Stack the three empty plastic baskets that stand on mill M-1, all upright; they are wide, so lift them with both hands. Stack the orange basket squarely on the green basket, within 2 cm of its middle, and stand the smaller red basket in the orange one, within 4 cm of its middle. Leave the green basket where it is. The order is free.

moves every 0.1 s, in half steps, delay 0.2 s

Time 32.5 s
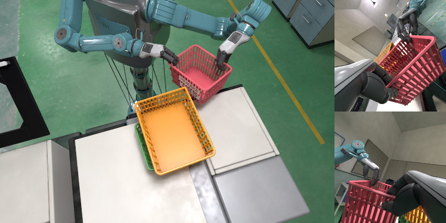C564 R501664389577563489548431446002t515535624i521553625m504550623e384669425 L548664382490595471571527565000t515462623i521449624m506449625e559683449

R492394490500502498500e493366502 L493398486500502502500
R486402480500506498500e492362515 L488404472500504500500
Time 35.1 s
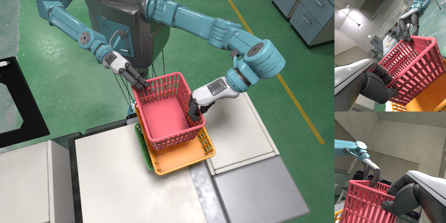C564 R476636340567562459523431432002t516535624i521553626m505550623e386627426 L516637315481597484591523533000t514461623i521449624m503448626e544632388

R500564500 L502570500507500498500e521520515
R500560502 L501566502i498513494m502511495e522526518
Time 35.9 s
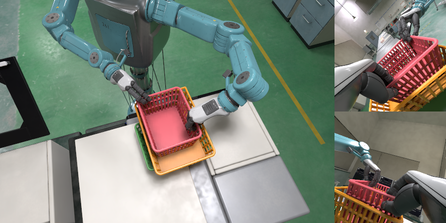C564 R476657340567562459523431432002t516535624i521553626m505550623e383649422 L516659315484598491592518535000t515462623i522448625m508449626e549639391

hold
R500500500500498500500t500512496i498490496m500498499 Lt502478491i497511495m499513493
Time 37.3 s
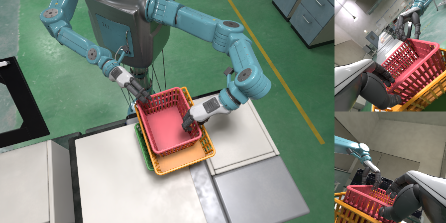C564 R476651340567562460523431432035t515521624i521571626m505570625e383645423 L517654315484598492592518535033t515478625i521429626m506430626e548637390

R473450561m500501500 L518446544
R465464576e424490515 L526456562
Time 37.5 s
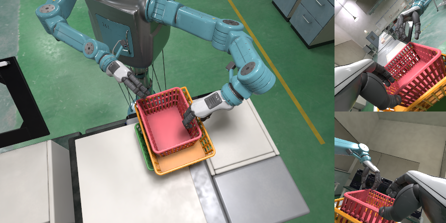C564 R475645342567562459523431432035t515521624i521572626m505571625e382640423 L517649316484598492592518535034t515478624i521428626m505429626e547635390

R465472578e427480519 L529466565
R470476571e439470522 L527472558
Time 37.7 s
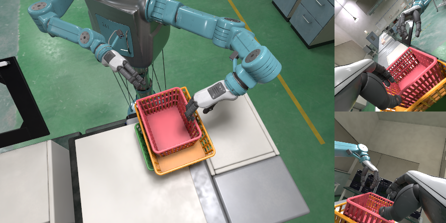C564 R471640349567562459523431432035t515522624i521572626m505571625e375638424 L519643322484598491592518535034t515478624i521428626m504428626e548634391

R476482556e456468520 L522480544
R482486541e467474517 L517486533
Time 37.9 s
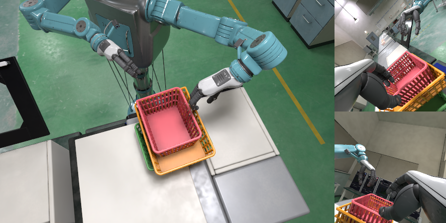C564 R468637357567562459523430432035t515522624i521572626m505572625e367637426 L522639328484598491592518535034t515478624i521428626m504428626e551636395

R488494522e483482510 L508492518
Re493494504
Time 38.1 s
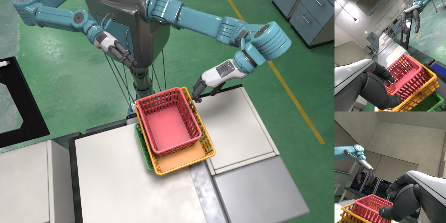C564 R465635363567562459523430432035t515522624i521572626m505572625e362634428 L525637333484598491592518535034t515478624i521428626m504428626e553638396

L500500500
hold
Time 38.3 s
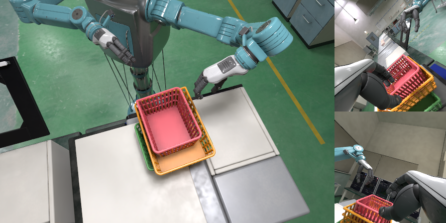C564 R464635365567562459523430432035t515522624i521572626m505572625e360632429 L525637335484598491592518535034t515478624i521428626m504428626e554639397

hold
hold
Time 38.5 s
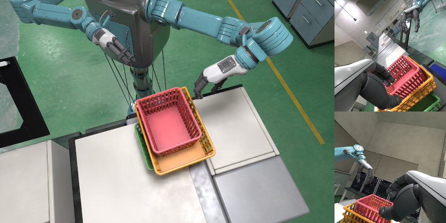C564 R464635365567562459523431432035t515522624i521572626m505572625e360632429 L525637335484598492592518535034t515478624i521428626m504428626e554639397

hold
hold
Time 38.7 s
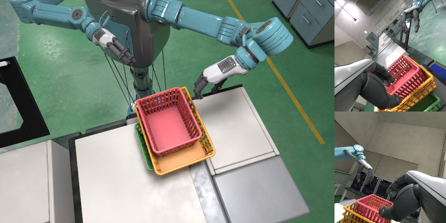C564 R464635365567562459523431432035t515522624i521572626m505572625e360632429 L525637335484598492592518535034t515478624i521428626m504428626e554639397

hold
hold
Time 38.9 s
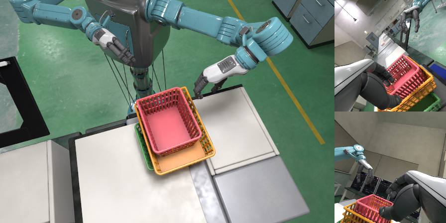C564 R464635365567562459523431432035t515522624i521572626m505572625e360632429 L525637335484598492592518535034t515478624i521428626m504428626e554639397

hold
hold
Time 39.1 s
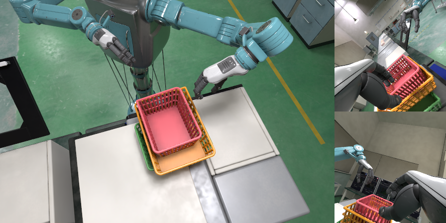C564 R464635365567562460523431432035t515522624i521572626m505572625e360632429 L525637334484598492592518535034t515478624i521428626m504428626e554639397

hold
hold
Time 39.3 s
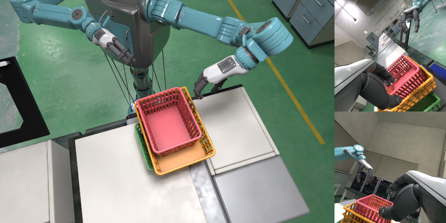C564 R464635365567562460523431432035t515522624i521572626m505572625e360632429 L525637335484598492592518535034t515478624i521428626m504428626e554639397

done
